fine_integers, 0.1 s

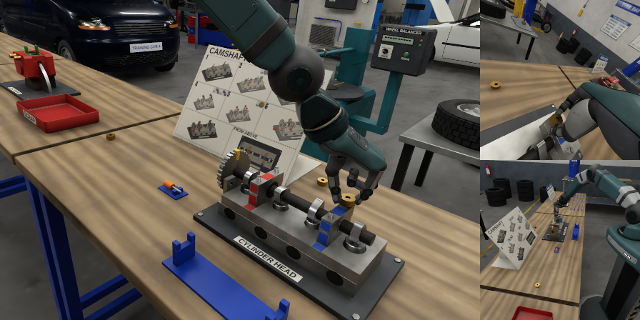R 276 -693 978, 14 1 -99, 8 -100 0, 8, tips 10 31 124, 16 63 125, 6 45 63. Base. Camera -248 -632 1279, 87 22 -45, 28 -96 7
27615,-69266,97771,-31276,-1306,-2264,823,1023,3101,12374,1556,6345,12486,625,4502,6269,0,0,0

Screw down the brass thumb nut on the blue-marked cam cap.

27354,-69269,97785,-31280,743,-3830,0,2191,5399,11582,1924,4314,11708,622,4508,6265,6,0,1
